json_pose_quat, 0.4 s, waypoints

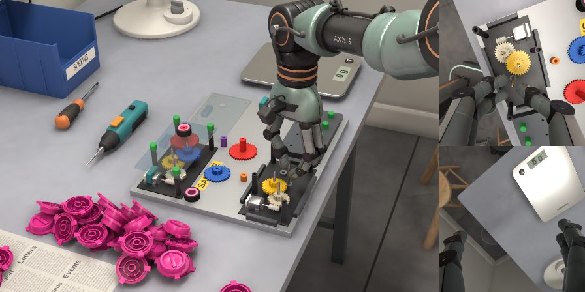R 622 -18 216, 0 0 -100, 0 100 0, 126, tips 0 -75 146, 12 74 147, -12 74 147. L 266 365 57, -6 8 -99, 98 21 -5, 11, tips 0 15 145, 12 -14 147, -12 -13 146. Base. Camera -415 923 735, 69 -43 -59, -55 -83 -4
{"right": {"position": [0.622, -0.018, 0.216], "rotation": [0.001, 0.000, -1.000, 0.001], "gripper": 0.126, "thumb": [0.000, -0.075, 0.146], "index": [0.012, 0.074, 0.147], "middle": [-0.012, 0.074, 0.147]}, "left": {"position": [0.266, 0.365, 0.057], "rotation": [0.051, -0.629, -0.776, -0.011], "gripper": 0.011, "thumb": [0.000, 0.015, 0.145], "index": [0.012, -0.014, 0.147], "middle": [-0.012, -0.013, 0.146]}, "base": [0.000, 0.000, 0.000]}

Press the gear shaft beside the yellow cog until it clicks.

{"left": {"position": [0.260, 0.364, 0.078], "rotation": [0.010, -0.570, -0.821, -0.037], "gripper": 0.012, "thumb": [0.000, 0.014, 0.145], "middle": [-0.012, -0.014, 0.146]}}
